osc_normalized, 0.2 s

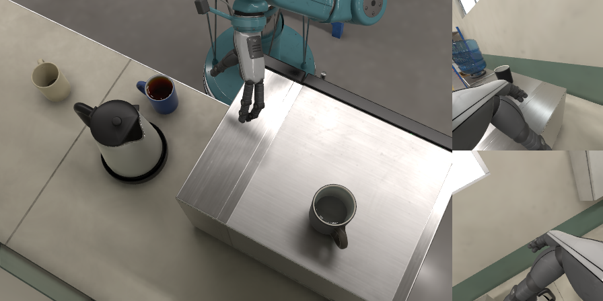R 505 -187 585, 45 81 -39, 85 -52 -11, 96, tips 15 -12 123, 21 106 124, 4 106 125. L 536 218 379, 45 -26 -86, -50 -86 0, 96, tips 16 13 123, 21 -106 124, 4 -106 126. Camera 904 479 1312, -26 -21 -94, -48 87 -6

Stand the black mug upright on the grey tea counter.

[0.000, 0.000, 0.000, 0.000, 0.000, 0.000, -1.00, 0.000, 0.000, 0.000, 0.000, 0.000, 0.000, 0.000, 0.000, 0.000, 0.064, 0.286, 0.074, -0.006, -0.004, 0.145, -0.99, 0.000, 0.000, 0.000, 0.000, 0.000, 0.000, 0.000, 0.000, 0.000]
